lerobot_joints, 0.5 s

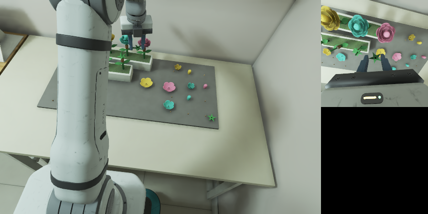R joints 2 33 90 0 57 -18, 642 -21 188, 0 0 -100, 27 -96 0, 36. Torso joints 495. Base. Camera 13 -130 738, 54 -2 -84, 9 -99 8
{"j1.pos": 2.0, "j2.pos": 33.0, "j3.pos": 89.8, "j4.pos": -0.2, "j5.pos": 57.1, "j6.pos": -17.7, "grip.pos": 32, "t1.pos": 495.3, "forward.pos": 0.0, "left.pos": 0.0, "turn_left.pos": 0.0}

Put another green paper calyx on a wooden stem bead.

{"j1.pos": -9.9, "j2.pos": 31.7, "j3.pos": 89.5, "j4.pos": 0.1, "j5.pos": 58.8, "j6.pos": -6.9, "grip.pos": 30, "t1.pos": 495.3, "forward.pos": 0.1, "left.pos": 0.0, "turn_left.pos": 0.0}
